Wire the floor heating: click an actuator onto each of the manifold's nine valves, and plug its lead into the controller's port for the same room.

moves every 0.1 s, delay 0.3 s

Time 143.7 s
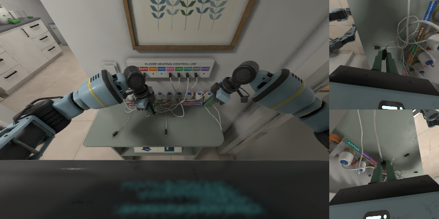C550 R551603352467593517456501410012e620565286 L480611344523597502516494598012e402570302 E500551

R502480530500541500500 L479479522500458497500e492489500
R503484528500537500500 L479480524501459498500
R503488526500531500500 L479480526501459498500
R502493523500519500500e481490514 L481480528501458498500
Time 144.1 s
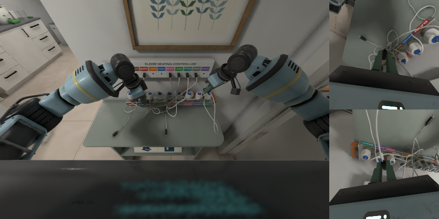C551 R552592365483593534411500454012e613561293 L471601353521597515455497589012e398567301 E500551

R501497519500508500500 L483482529501459498500
R500499511 L487485528502464498500
R500502504 L490490526502470499500
L495493523502481500500
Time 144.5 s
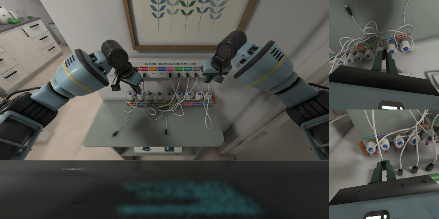C551 R553587377499593537400500497012e603557301 L462592364511596527410498544012e398562302 E500551

L498497519501492500500
R500500500 L499499512
L500500505
hold
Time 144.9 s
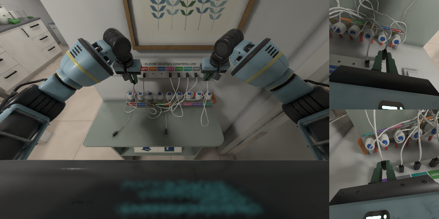C551 R553587380500593537400500499012e601557303 L457587376500595531400500501012e404558306 E500551

L500500500500500500500
hold
hold
hold
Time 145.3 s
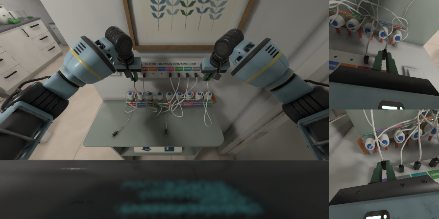C551 R553587380500593537400500499012e601557303 L457586379500595532400500500012e407558307 E500551

hold
hold
hold
hold
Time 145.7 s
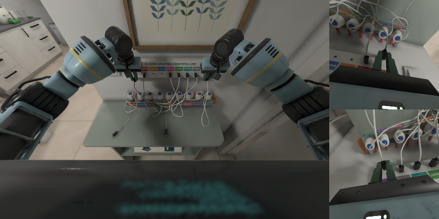C551 R553587380500593537400500499012e601557303 L457586379500595532400500499012e407558307 E500551

R500500510 L500498506493500500500
R501500519501501499500 L500495511488500500500
R501500521 L501495514491500500500
R500500517 L500499515496500500500
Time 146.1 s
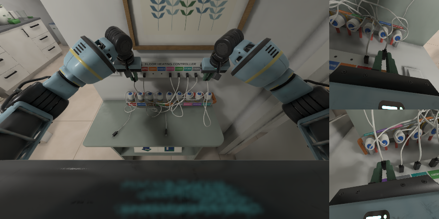C551 R553587380500593537400500499012e601557303 L457586379500595532400500499012e407558307 E500551

R500500515 L499499515
R500500518 L499500514500500500500
R500501517 L500500512
hold
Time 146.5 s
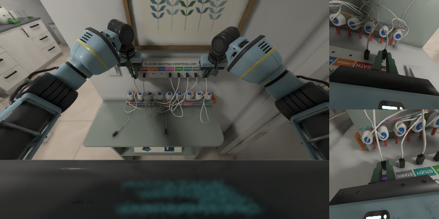C551 R553586387501593537400501500012e595555306 L457585384500598519400500499012e417552311 E500551

L500501510
hold
hold
hold
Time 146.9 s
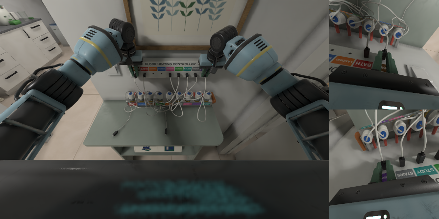C550 R553586390501594535400501500012e593554309 L457585387500599517400500500012e420550314 E500551

hold
hold
R500500507 L500501513
R500500500 L500501515
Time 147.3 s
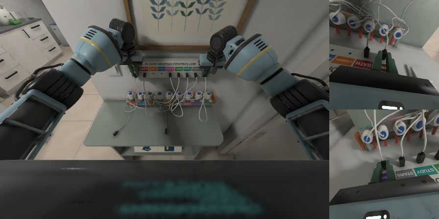C550 R553586390501594535400501500012e593554309 L457585387500599516400500500012e421550314 E500551

R500500499 L499501514
hold
hold
hold
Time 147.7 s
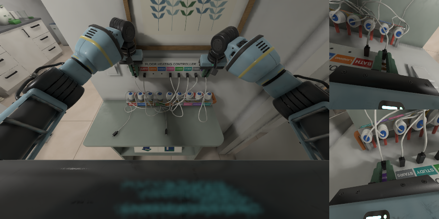C550 R553587388501592538400501500012e595555307 L457585387500599515400500500012e422549313 E500551

L499501505
L499501500
L500500498
hold
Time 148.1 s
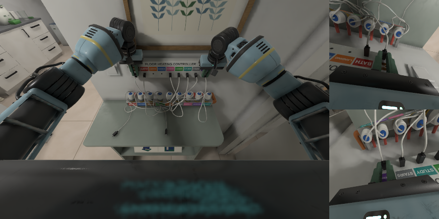C550 R553587389501592539400501500012e595556307 L457585387500599515400500500012e422549313 E500551

hold
R501499499500500500515 L500500499500500500515
hold
hold
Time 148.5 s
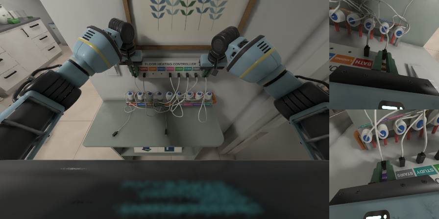C551 R553586388501592538400501500012e596555306 L457585386500598519400500499012e419551311 E500551

hold
hold
L500500500
R500499499 L500498499
